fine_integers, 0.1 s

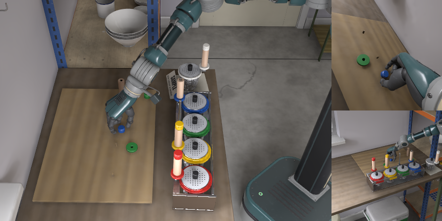R 684 -392 25, 0 0 -100, 99 -15 1, 21, tips 15 22 124, 15 72 126, 6 43 74, -10 41 66, -21 39 59. Base. Camera 1140 371 1047, -44 -52 -73, -77 64 1
68366,-39198,2501,23778,20441,13,2072,1483,2188,12403,1536,7184,12557,612,4336,7434,-1028,4068,6553,-2118,3944,5914,0,0,0

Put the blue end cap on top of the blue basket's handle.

68352,-39214,2498,23772,20445,10,2069,1501,2132,12405,1524,7104,12554,647,4400,7453,-1031,4064,6556,-2153,3946,5851,1,-5,1
